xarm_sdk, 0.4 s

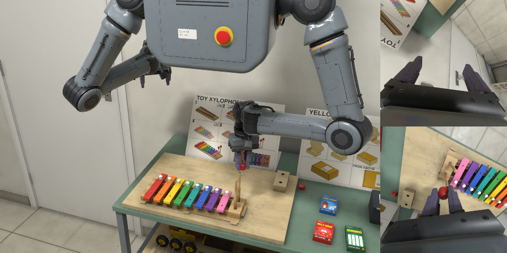R 135 -65 208, 0 0 -100, -55 84 0, 23. L 348 365 394, 39 27 -88, -57 82 0, 94. Base. Camera -971 -314 944, 83 33 -46, 36 -93 -3
right.set_servo_cartesian([135.2, -65.1, 208.4, 179.7, 0.0, -146.7])
right.set_gripper_position(205)
left.set_servo_cartesian([347.7, 365.1, 394.1, 179.7, 28.5, -145.6])
left.set_gripper_position(850)
base.move(0.0, 0.0, 0.0)

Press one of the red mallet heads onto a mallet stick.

right.set_servo_cartesian([130.3, -57.0, 200.6, 179.6, -0.2, -145.7])
right.set_gripper_position(0)
left.set_servo_cartesian([347.6, 365.0, 394.1, 179.7, 28.5, -145.6])
base.move(0.0, 0.1, 0.0)
